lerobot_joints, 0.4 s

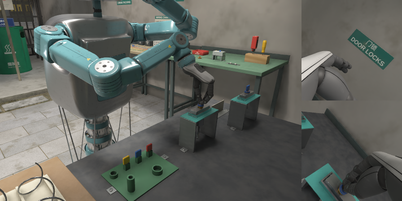R joints 80 7 -67 87 33 -96 68, 571 9 976, 1 0 -100, 100 -4 1, 0, tips 15 43 124, 23 50 125, 6 52 125. L joints 100 16 -55 120 21 -92 145, 503 -39 1359, 56 -83 -7, -83 -55 -8, 96, tips 15 12 123, 21 -106 124, 4 -106 125. Torso joints 281. Camera 824 -695 1269, -52 77 -37, 83 56 -1
{"right_j1.pos": 79.7, "right_j2.pos": 6.9, "right_j3.pos": -67.3, "right_j4.pos": 87.3, "right_j5.pos": 33.2, "right_j6.pos": -96.2, "right_j7.pos": 67.7, "right_grip.pos": 0, "right_thumb_x.pos": 14.7, "right_thumb_y.pos": 43.2, "right_thumb_z.pos": 123.9, "right_index_x.pos": 23.5, "right_index_y.pos": 50.5, "right_index_z.pos": 125.3, "right_middle_x.pos": 6.1, "right_middle_y.pos": 52.2, "right_middle_z.pos": 124.9, "left_j1.pos": 100.4, "left_j2.pos": 15.7, "left_j3.pos": -55.4, "left_j4.pos": 120.3, "left_j5.pos": 20.8, "left_j6.pos": -91.5, "left_j7.pos": 145.2, "left_grip.pos": 100, "left_thumb_x.pos": 15.1, "left_thumb_y.pos": 11.9, "left_thumb_z.pos": 123.1, "left_index_x.pos": 21.2, "left_index_y.pos": -105.6, "left_index_z.pos": 124.3, "left_middle_x.pos": 4.1, "left_middle_y.pos": -106.1, "left_middle_z.pos": 125.3, "t1.pos": 281.0}

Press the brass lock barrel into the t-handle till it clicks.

{"right_j1.pos": 77.6, "right_j2.pos": 7.0, "right_j3.pos": -68.5, "right_j4.pos": 86.2, "right_j5.pos": 31.6, "right_j6.pos": -94.0, "right_j7.pos": 67.9, "right_grip.pos": 0, "right_thumb_x.pos": 16.8, "right_thumb_y.pos": 55.2, "right_thumb_z.pos": 119.9, "right_index_x.pos": 22.5, "right_index_y.pos": 44.5, "right_index_z.pos": 123.3, "right_middle_x.pos": 6.0, "right_middle_y.pos": 49.0, "right_middle_z.pos": 123.3, "left_j1.pos": 100.2, "left_j2.pos": 15.8, "left_j3.pos": -55.4, "left_j4.pos": 119.9, "left_j5.pos": 20.8, "left_j6.pos": -91.0, "left_j7.pos": 145.1, "left_grip.pos": 100, "left_thumb_x.pos": 15.1, "left_thumb_y.pos": 11.9, "left_thumb_z.pos": 123.1, "left_index_x.pos": 21.2, "left_index_y.pos": -105.6, "left_index_z.pos": 124.3, "left_middle_x.pos": 4.1, "left_middle_y.pos": -106.1, "left_middle_z.pos": 125.3, "t1.pos": 280.4}
